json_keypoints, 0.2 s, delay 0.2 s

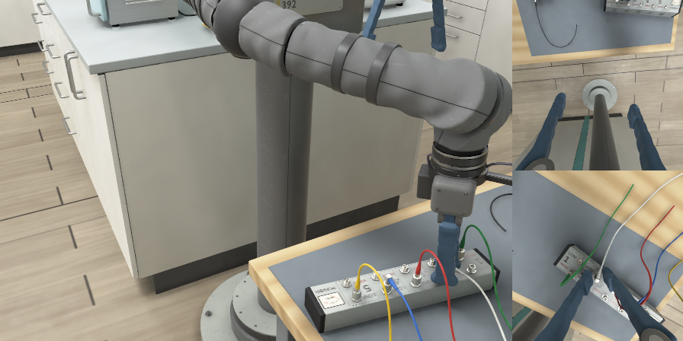R 722 -135 55, 7 6 -100, 64 -77 0, 20. L 416 2 262, 0 0 -100, -24 -97 0, 124. Camera 1103 -607 546, -77 37 -52, 43 90 -1
{"right": {"points": [714.4, -142.0, 174.7, 709.2, -119.5, 55.2, 735.2, -150.5, 55.1]}, "left": {"points": [416.1, 2.3, 382.0, 398.8, -67.7, 262.1, 433.2, 72.1, 261.9]}}

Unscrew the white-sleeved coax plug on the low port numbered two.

{"right": {"points": [712.5, -137.2, 174.8, 718.2, -114.9, 55.3, 727.0, -154.3, 55.2]}}
